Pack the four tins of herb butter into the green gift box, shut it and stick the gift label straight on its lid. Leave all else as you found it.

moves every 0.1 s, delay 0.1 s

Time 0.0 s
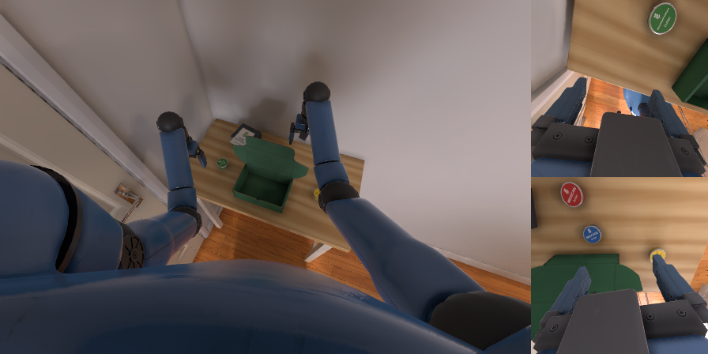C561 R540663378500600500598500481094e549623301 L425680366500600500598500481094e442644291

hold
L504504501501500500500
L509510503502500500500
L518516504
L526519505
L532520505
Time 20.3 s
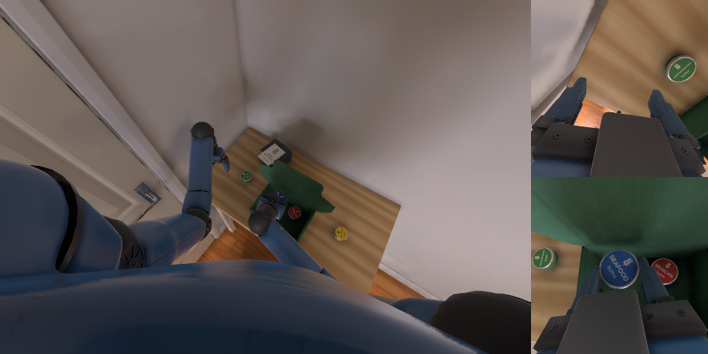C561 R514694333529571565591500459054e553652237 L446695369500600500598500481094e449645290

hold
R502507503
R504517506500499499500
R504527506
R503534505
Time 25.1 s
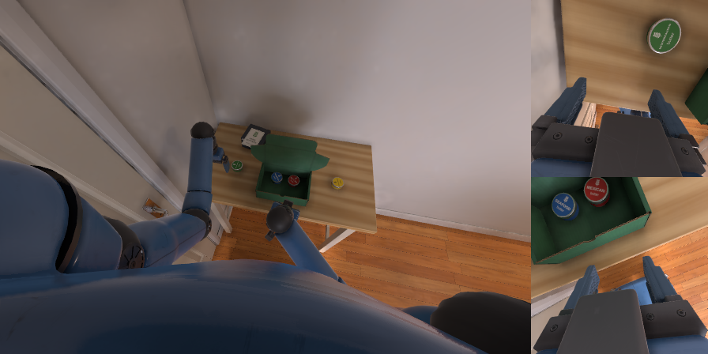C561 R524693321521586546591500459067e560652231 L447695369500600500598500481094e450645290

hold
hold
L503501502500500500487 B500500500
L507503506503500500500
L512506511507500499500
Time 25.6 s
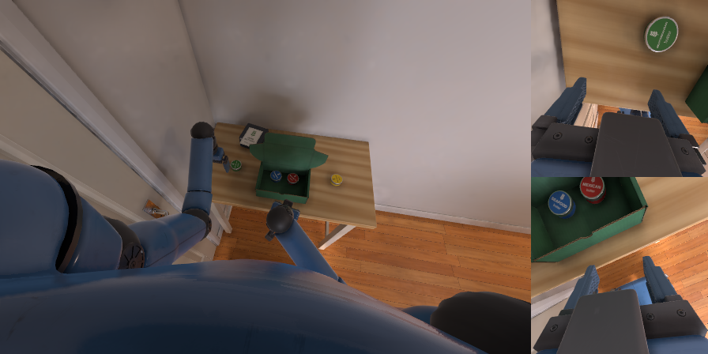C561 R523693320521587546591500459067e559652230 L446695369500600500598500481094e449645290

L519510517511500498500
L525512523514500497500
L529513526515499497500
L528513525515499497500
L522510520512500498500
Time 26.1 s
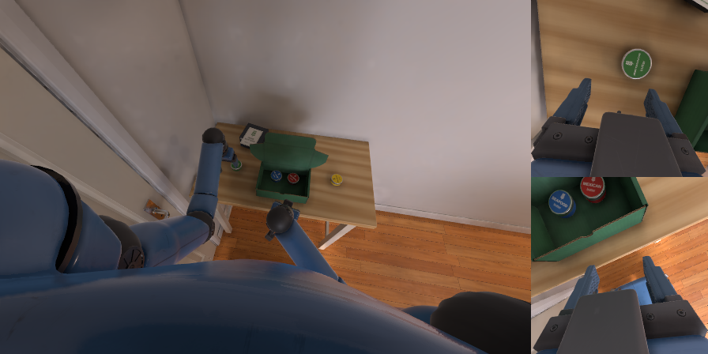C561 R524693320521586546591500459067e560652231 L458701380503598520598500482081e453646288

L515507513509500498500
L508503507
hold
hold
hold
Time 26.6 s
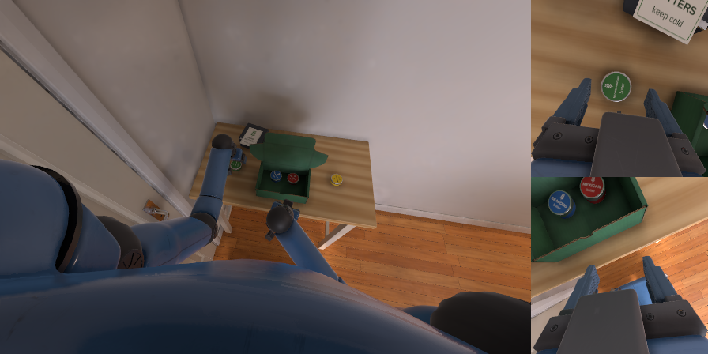C561 R523693320521586546591500459067e559652230 L465704386506594533598500482081e454646287

L499507501
L498516501
L498522500
L499524500501500500469
L500521500
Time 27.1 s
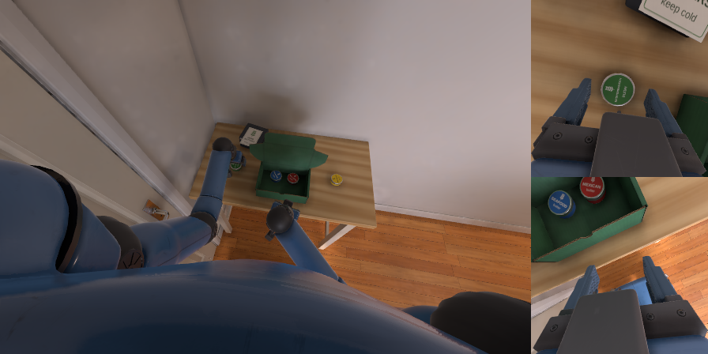C561 R523693320521586546591500459067e559652230 L465710386506594533598500482081e454646288

L500515500500500500500
L500507500
hold
hold
hold
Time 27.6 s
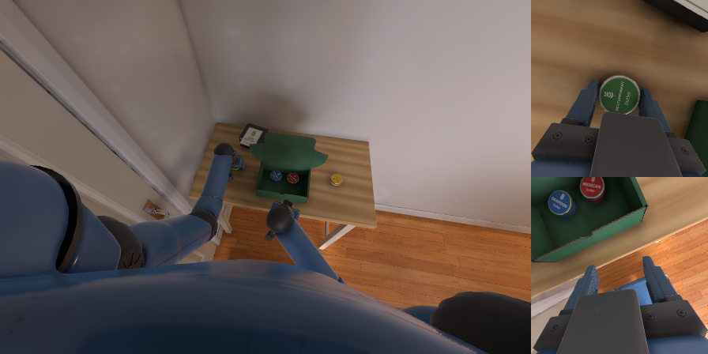C561 R523693320521586546591500459067e559652230 L465717386506594534598500482055e454645289

hold
L500500500500500500495
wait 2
R510500506499499500513 L500488499
R521499514498498501500 L502476498
R530499521498497501500 L512471492
R537499525498496501500 L524470484
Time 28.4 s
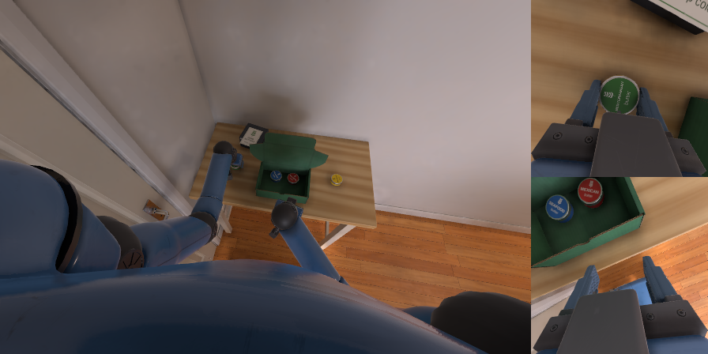C561 R528693323520587545592500460067e559652230 L465712386506594534598500482055e454646287

R541499527497496501500 L532471478501500500500
R541499527497496501500 L535474476
R541499527497496501500 L537477475
R541500528498496501500 L539481475
R541502528498496501500 L540488475
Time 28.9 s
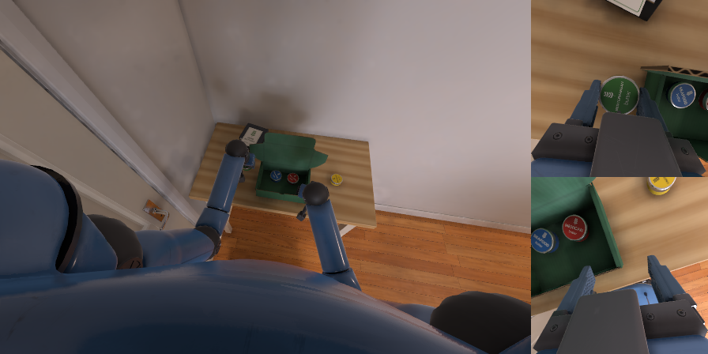C561 R550693338514590541595500467080e556652237 L482697374506594535598501482055e457649278

R541505527497495501500 L542494475
R540509527497495500500 L543499475
R539513527497496500500 L541503475
R538516526497496500500 L532504479
R536516525497496500500 L523503485
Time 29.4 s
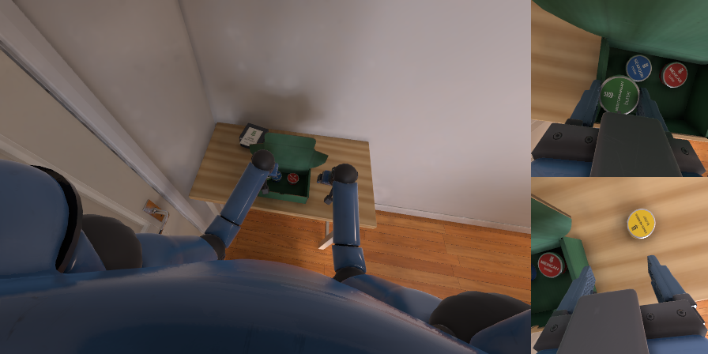C561 R572697354509593537597501476080e558650253 L505694360506594535598501483055e461650272

R528513520498496500500 L512502493
R520509514499497500500
R510505507
L499499499
hold
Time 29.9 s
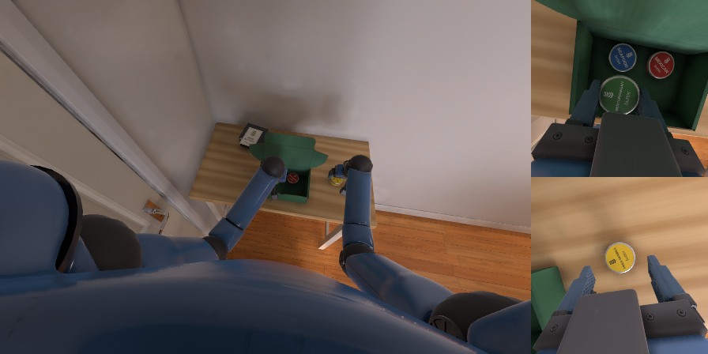C561 R586704363506594534598500482080e564646265 L511695356506594534598500482055e462650271

hold
L500508499499501500500
R500501501 L500518498
R501507505 L499528498
R502514508 L499534499
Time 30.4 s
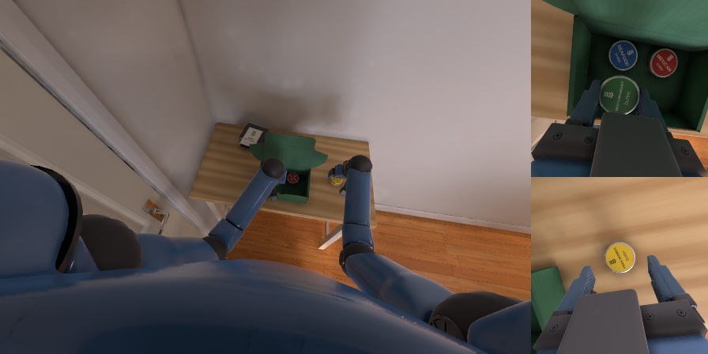C561 R586704363506594534598500482080e564646266 L511699356506594533598500482055e462650271

R501521507 L500531500
R501525503500500500469 L500524500
R500521500 L500518499
R500515499 L500512499500500500512
R500508499 L500506499
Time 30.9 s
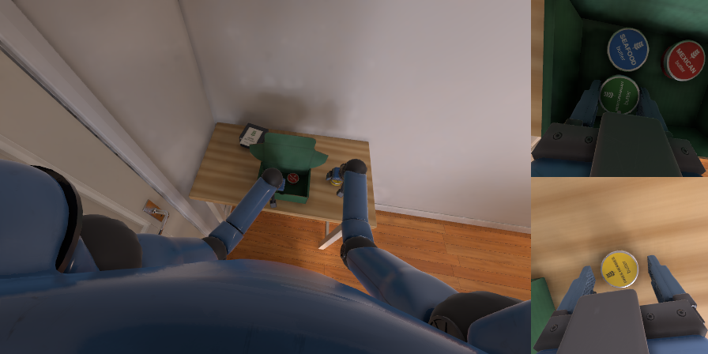C561 R587715366506594534598500482080e565645269 L511714355506594533598500482055e462650270

R500502500 L500501500
hold
hold
hold
hold
R500488499 L500487500
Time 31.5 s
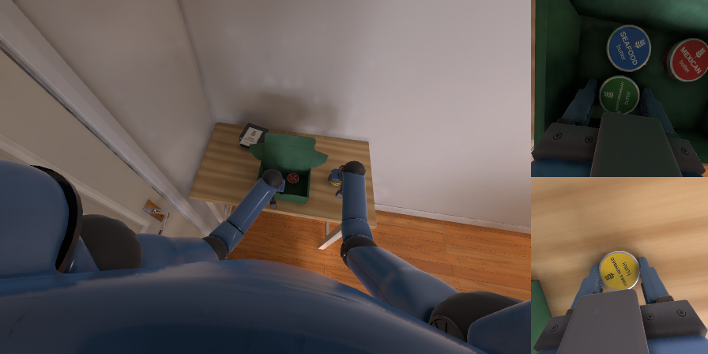C561 R587717366506594534598500482055e565644270 L511716356506594533598500481067e462650271

R497475499 L500473500500500500467
R485470496 L500464499
R470470491 L498461500500501500500
R461472488 L494468504500506499500
R457474488 L488479507501512498500
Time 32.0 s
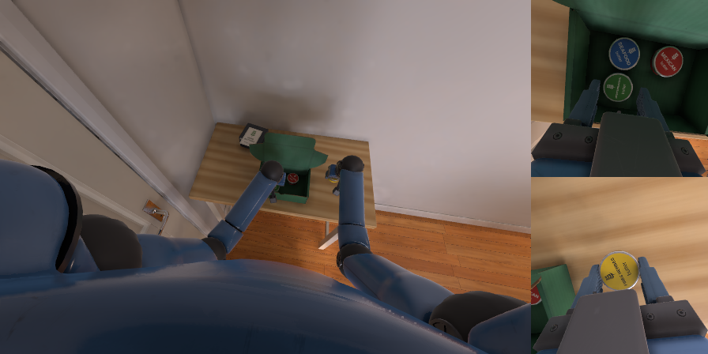C561 R578704363506594534598500482055e562647265 L510700356507594533598500479050e461650270

R455477489 L484486510501516497500
R453481490 L481489512501517497500
R452488490 L479490512501518498500
R451494490499499501500 L479491512501518498500
R451499491 L478491512502518497500
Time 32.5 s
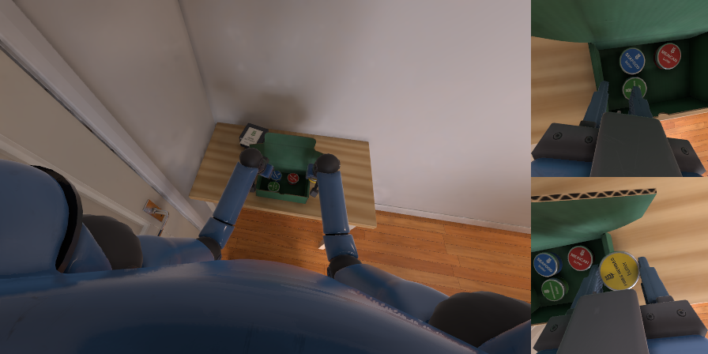C561 R552694357506594534598500482055e555649258 L500692362522593530586496450034e458650271

R452502491500500500500 L477491512502518497500
R461503492 L477490512502518498500
R472503494 L478490512502518498500
R486502497 L478490512501518497500
L479490513502517497500
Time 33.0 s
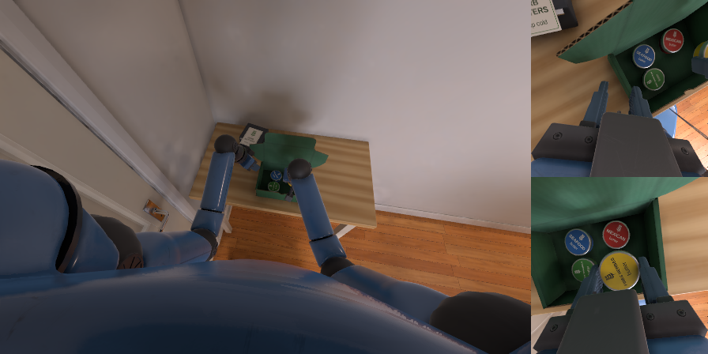C561 R531695353506594534598500482055e550649257 L488687369537590523564494423034e455649277

R500500500 L481490513502517497500
L482490513502518498500
L484490514502518497500
L487490515502518497500
L491490516503517497500
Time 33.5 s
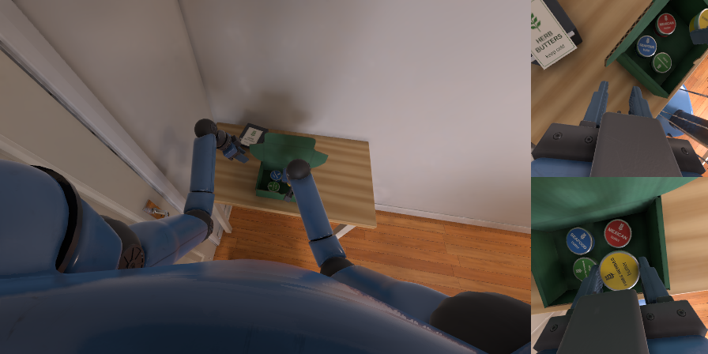C561 R531695353506594534598500482055e550649257 L478682376548587511534494406034e451645289

L496490516503517496500
L499490515502517496500
L502490514502517496500
L506490510503517496500
L509491507503517496500
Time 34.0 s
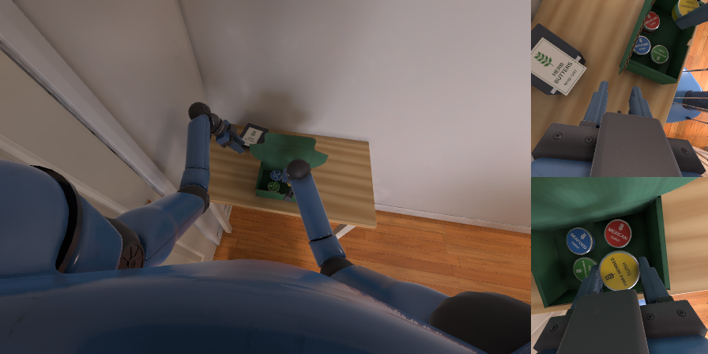C561 R531695353506594534598500482055e550649257 L477676384557582498500497400034e448637305

L509493503501514497500
L508494501501510498500
L505497500501505499500
hold
hold
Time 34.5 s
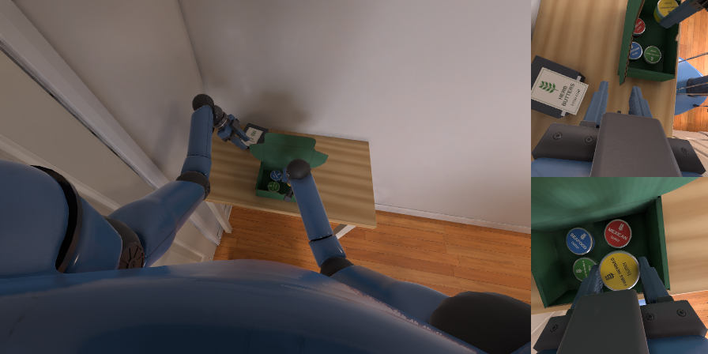C561 R531695353506594533598500482055e550649257 L481674386559580488481500402034e448631313

hold
R500508497500499500500
R500517495500498500500
R500527496
R500534499
R500532500
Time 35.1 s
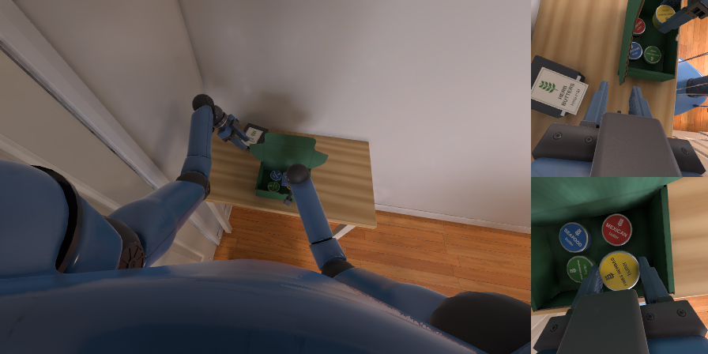C561 R531702352506594533599500484055e550650255 L481674386559580489481500402034e449631313

R500525500
R500518500
R500512499500500500512
R500506499
hold
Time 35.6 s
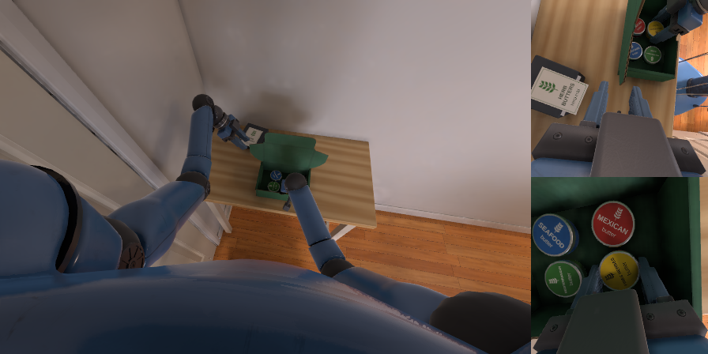C561 R531716352506594533599500484055e550649256 L481674386559580489481500402034e449631313

hold
hold
hold
R500487500
R500473500500500500467
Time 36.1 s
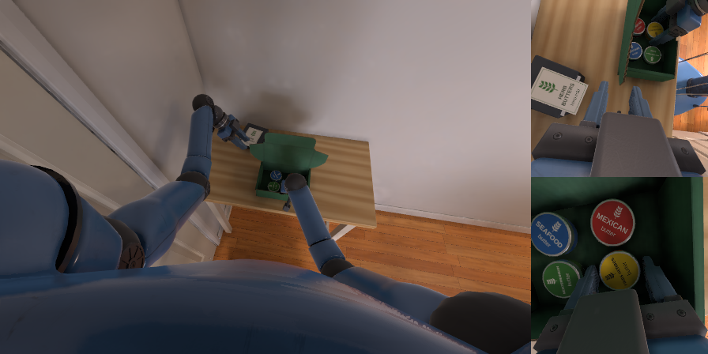C561 R531715351506594533599500484067e550649256 L481674386559580489481500402034e449631313

R500464500
R501461500500499500500
R507468502500493501500
R513478503500488502500
R518485504500484502500
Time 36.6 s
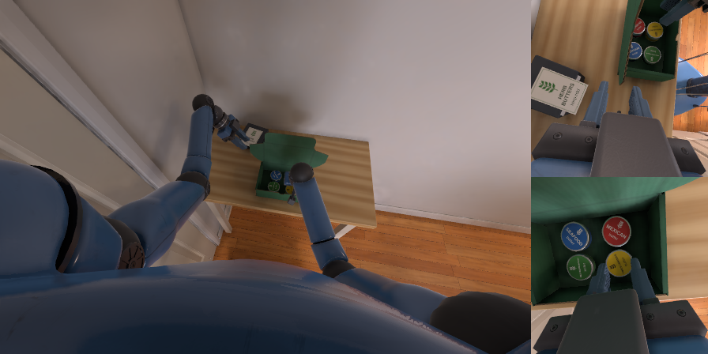C561 R533697352502594534600501491034e551650255 L481674386559580489481500402034e449631313

R521489505501482502500
R523489505501482503500
R524489504501483503500
R524488504501482503500
R524489503501482502500
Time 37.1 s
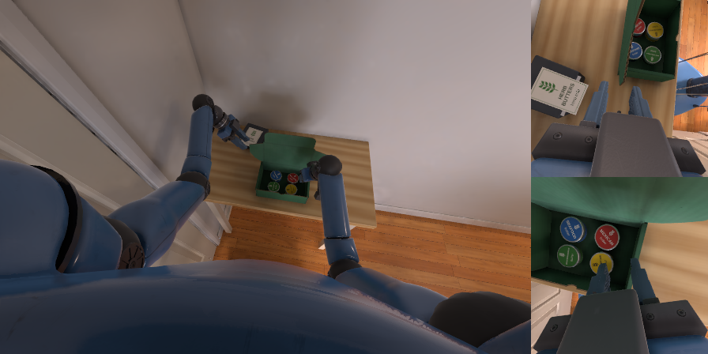C561 R545691354486593533597506524034e555650256 L481674386559580489481500402034e448631313

R524489504502482502500
R524490503502482503500
R525489503502482503500
R524489503503483502500
R523489504503483502500
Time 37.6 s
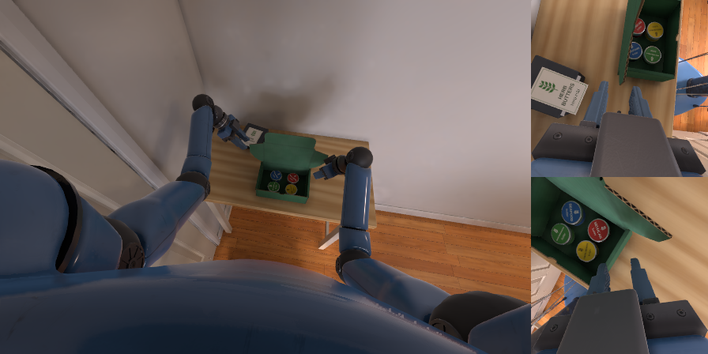C561 R559684356470591529582509557034e561648262 L481674386559580489481500402034e449631313

R522490505503482503500
R520490507504482503500
R518491509504483502500
R515491511504483502500
R511491513505482503500
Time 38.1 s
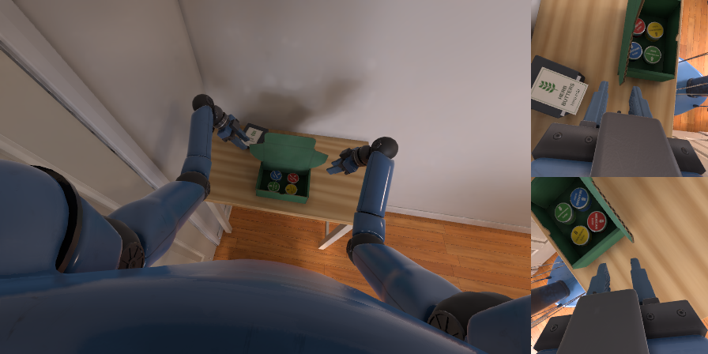C561 R570679360456587523558508581034e569643271 L481674386559580489481500402034e449631313

R508491514505483503500
R504492514504483503500
R499492513504483503500
R494492511505484503500
R492494508504487503500
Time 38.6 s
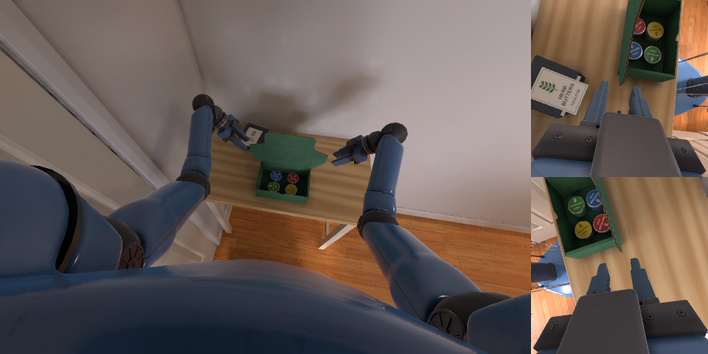C561 R572675368445582513527503596034e576634285 L481674386559580489481500402034e448631313

R492496506502490502500
R496498503501495501500
R499499500
hold
hold
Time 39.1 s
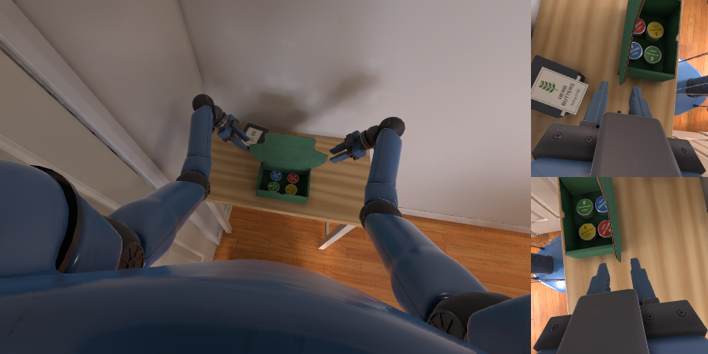C561 R570673370441580509515500599034e577630290 L481674386559580489481500402034e449631313

R495506499501502500500 L503505495500499499500
R491513499502503500500 L506511492501497499500
R487517499 L510515493
R486517501501501500494 L513517495501499500494
R488517502 L512517497
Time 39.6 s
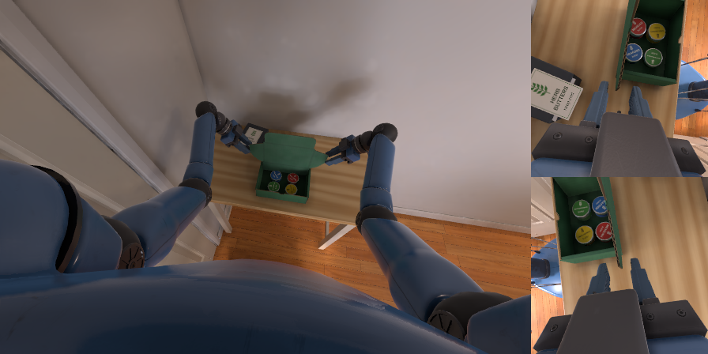C561 R565679370441580512518499598034e575633288 L484679384560580491484501401034e450634309

R491514502 L510514498
R495507501 L506507500500500500494
hold
R500499499500500500494 L500499500500500500494
hold
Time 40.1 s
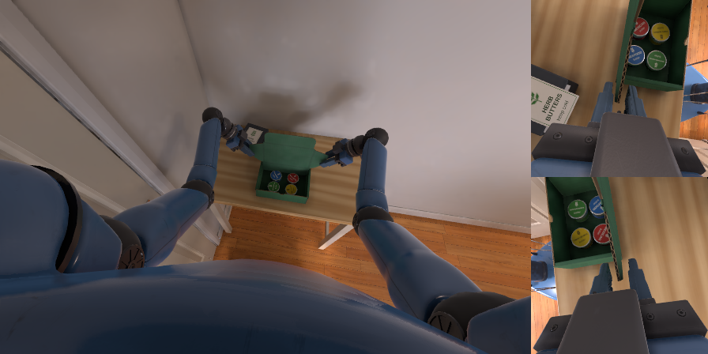C561 R562684370441580512518498598022e573634287 L488684383560580491484501401016e451635308

R500500500500500500494 L500500499500500500494
R500500500
R500499500500500500494 L500500500500500500497
hold
R500500500500500500497
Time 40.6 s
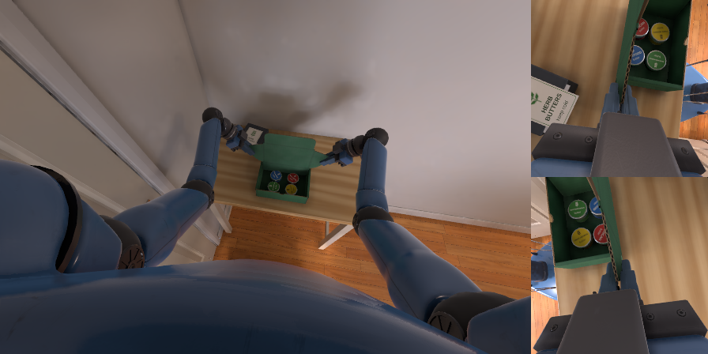C561 R562684371441580512518498598009e573634287 L488684383560580491484501401006e451635308

hold
L499499499500500500497
R500500498500503500500 L499499498500497500500
R499500496500508500497 L500499497500492500500
R499500494501513500504 L500499494500487499500
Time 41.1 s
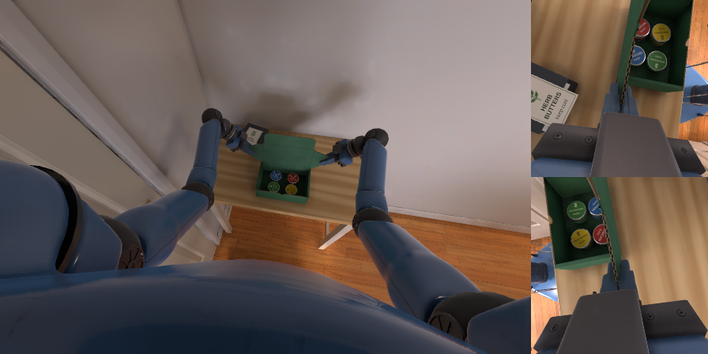C561 R562684370442580514522499598006e573634286 L488684382560580494488501401006e451636307

R498500492501516500500 L500499492501484499500
R497500492501518500500 L500500491501482500500
R496500492501519500500 L501500491501481500500
R495500493501519500500 L502500492501481499500
R495500494501519500500 L503500492500481499500
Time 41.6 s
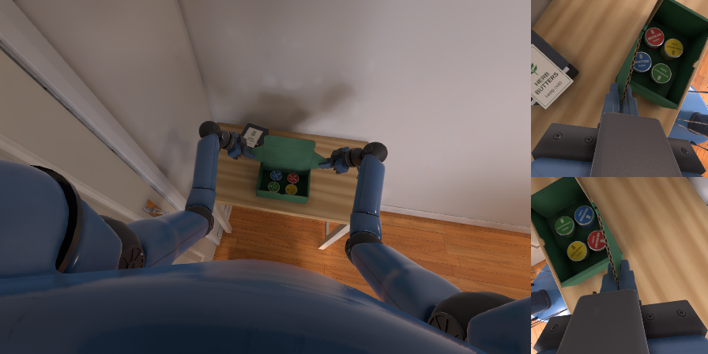C561 R561684366449579534552497585006e568643272 L487684378560579515520503402006e451644292

R494501494501518501500 L504500492500481500500
R493501494501518501500 L504501492501482500500
R493500494501519500500 L505501492501482499500
R493500494501519500500 L505500493501481499500
R492500495502518501500 L506500493501481499500
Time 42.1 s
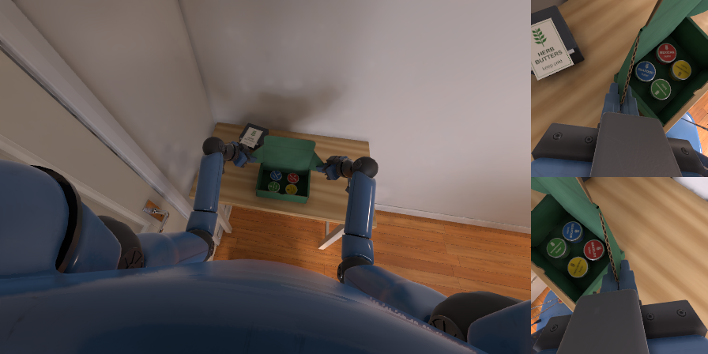C561 R558684363464578551579497561006e562649257 L489684374552578536554503416006e452650276

R492500496502518501500 L506500493501482499500
R492500496501518501500 L506500494501482499500
R492501497501518501500 L507501495501482499500
R492501497501518501500 L507501495501482499500
R492500498502518501500 L507500495501481499500
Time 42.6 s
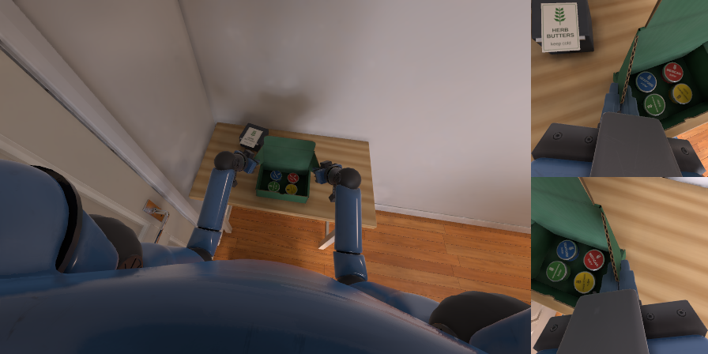C561 R554685361483576563596497529006e558651246 L492685371537576553580503441006e452652263

R492501498502518501500 L507500495501481498500
R492501498502518502500 L507500495501482498500
R492501498503518502500 L507501496502483498500
R492502498505518501500 L507502496504483497500
R492504496508516501500 L506504494507484496500
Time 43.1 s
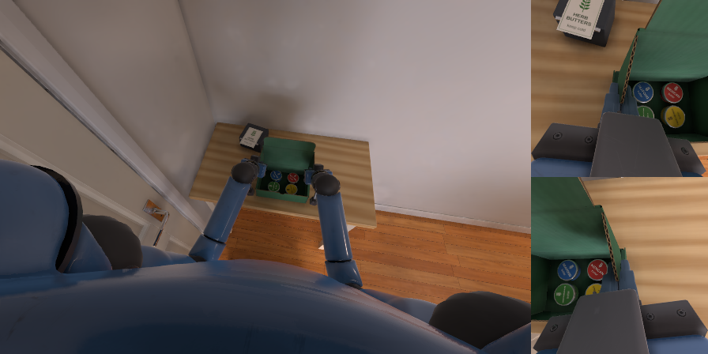C561 R550685360505573568600499494006e556652241 L495685369518573566596501473006e452652258

R493506494511514501500 L505505492510485496500
R494508493514511500500 L504507492513488495500
R496509493516508500500 L502508492515492495500
R498511493517504499500 L500509492517495496500
R499512492518502498500 L499511493518498496500
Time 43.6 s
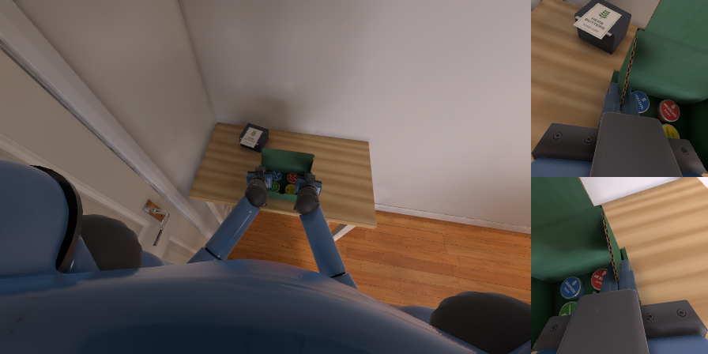C561 R547689357521553582596504473006e557652233 L497689365507554584600496495006e448652251

R499512493517501497500 L499511494517500497500
R499512494516500497500 L499511494516500498500
R500511496514500498500 L500510496514500498500
R500510497512500498500 L500508497512500498500
R500507498508500499522 L500505498508500498500
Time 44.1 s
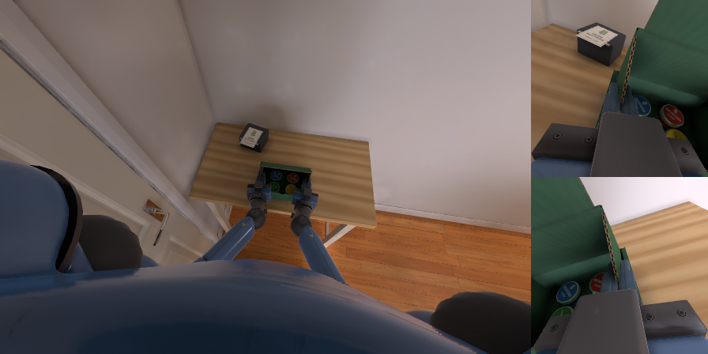C561 R546695354523524594596508475006e559652228 L497695362509525596599492493006e445652247

R500503499503500500500 L500502500504500499500
hold
L500499500
hold
hold
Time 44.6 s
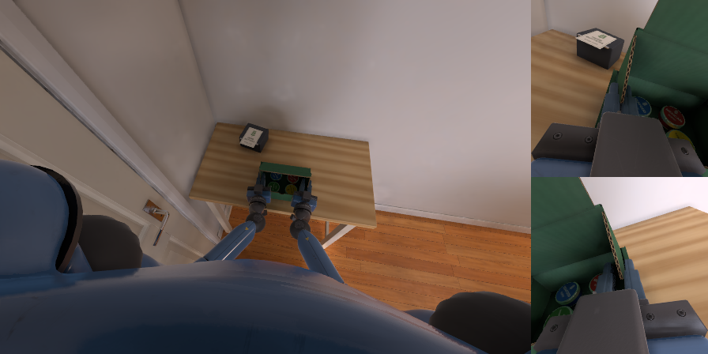C561 R546696353523519595597508475025e558652229 L497696361509520598599492493006e445652248

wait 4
R500500500
R500500499
R497498490
R495495479500500500517
R494491474498498498500
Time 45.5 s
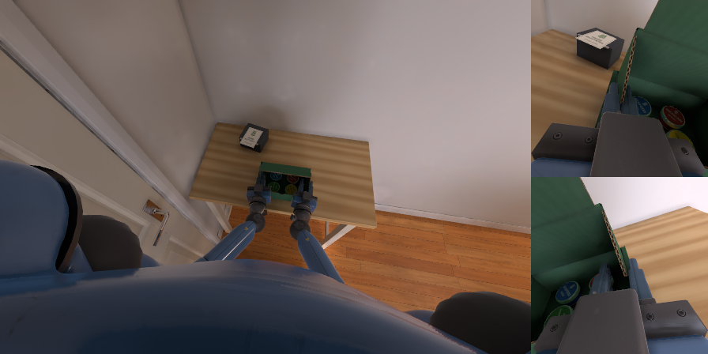C561 R546696352523520595596508475028e559652227 L497696361509520598599492493006e445652248

R495487476496495497500
R497482484493492495500
R499478491491489493500
R501477495492488493500
R501478495493489494500
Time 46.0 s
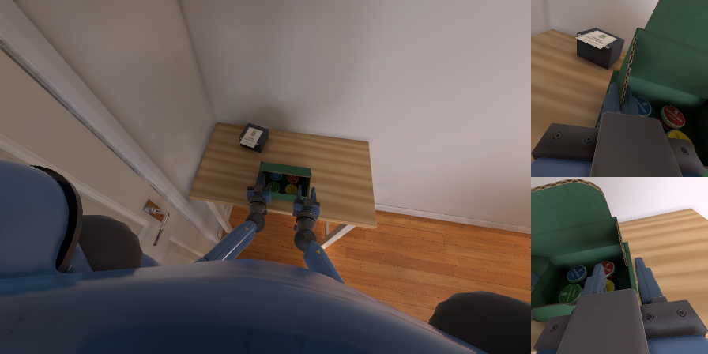C561 R544688341514528595599499486045e565650214 L497696361509520598599492493006e445652248

R501479495493489494500
R501480496494489494500
R501479496495489494500
R501480496495488494500
R501479496495486494500
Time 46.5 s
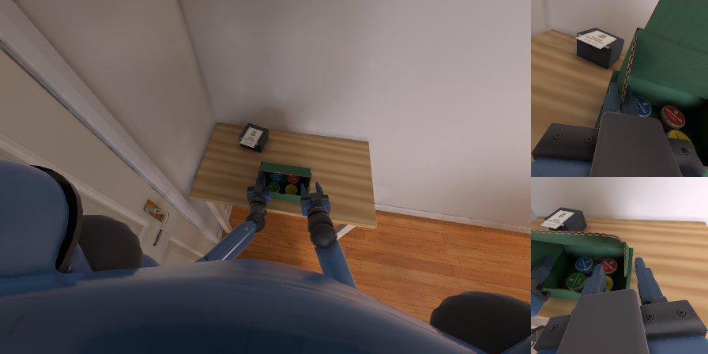C561 R544676338498539592599487508045e562648206 L497696361509520598599492493006e445652248

R500479497495484495500
R498479499496483496500
R496480502497482496500
R494482504497482496500
R492484507497482497500
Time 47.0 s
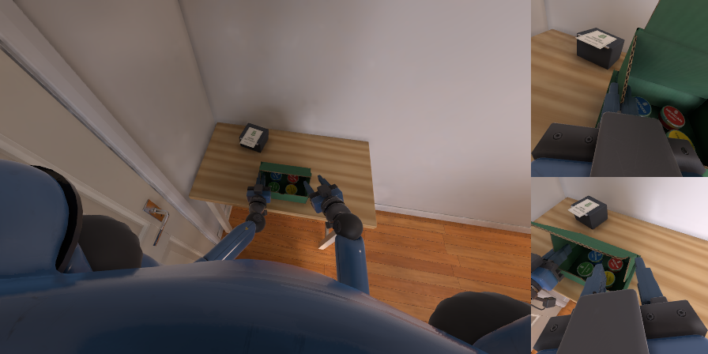C561 R544664337475548584591480538045e555649209 L497696361509520598599492493006e445652248

R491486509498482498500
R490488510498482498500
R489490510497483498500
R489492512497483498500
R489493513497482498500
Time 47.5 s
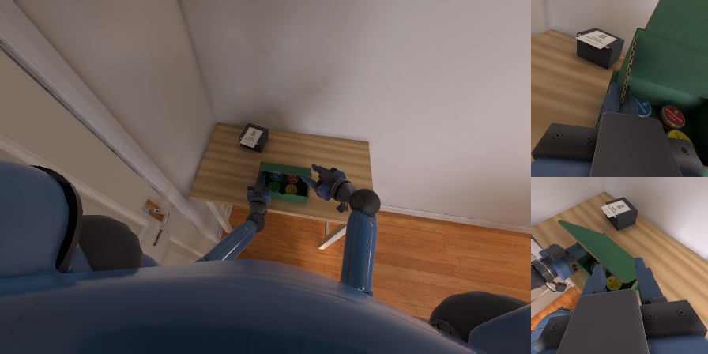C561 R539657342451553569572479567045e555652227 L497696361509520598599492493006e445652248

R489496513497482498500
R489499514497483498500
R489502514497483497500
R490505513497483497500
R490507512498483498500
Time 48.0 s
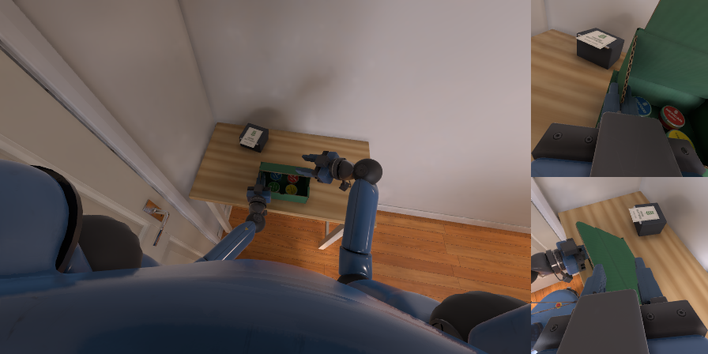C561 R532655350434559546544481588045e559651250 L497696361509520598599492493006e445652248

R491509510498482497500
R492512503498485497500
R494515493498491499500
R496518486
R497520485500499500500
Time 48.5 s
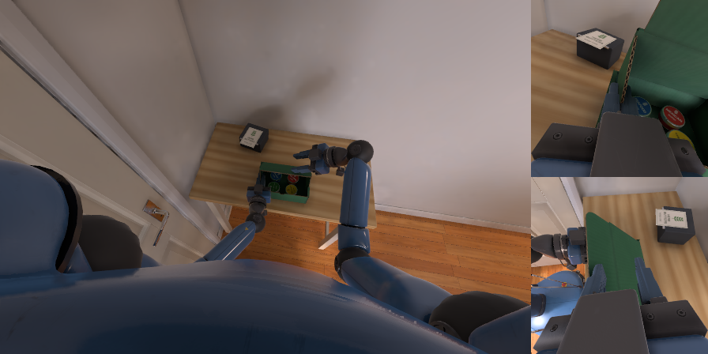C561 R528661352426563524517483597045e560648262 L497696361509520598599492492006e445652247

R498524488
R499527493
R500527501
R501526507
R502522512500501499500
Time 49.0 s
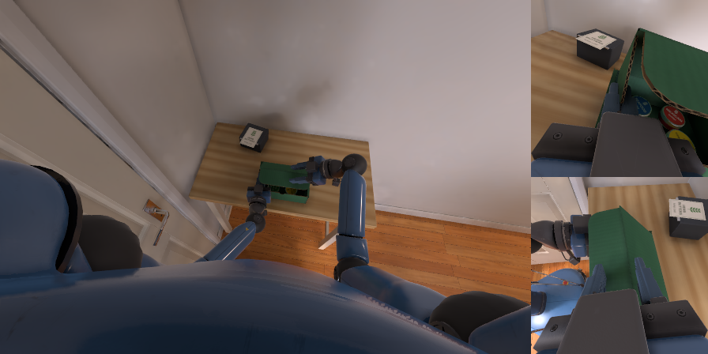C561 R527673348425563522515483597045e560649257 L497696361509519598599492492006e445652248

R503517514
R503514511
R502509506
hold
hold
